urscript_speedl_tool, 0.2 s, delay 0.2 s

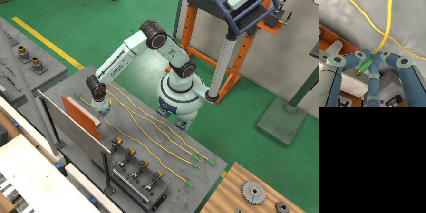R -196 1143 834, 5 100 7, 86 -1 -52, 3, tips 0 -12 147, 5 4 144, -7 6 145. Base. Camera 2117, 8 78 62, 100 -10 0

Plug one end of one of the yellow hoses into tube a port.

speedl(in_tool([-0.010, 0.001, 0.001, 0.00, 0.00, 0.00]), a=5)
rq_move(255)
set_thumb([0.000, 0.000, 0.000])
set_index([0.000, 0.000, 0.000])
set_middle([0.000, 0.000, 0.000])
set_base([0.000, 0.000, 0.00])
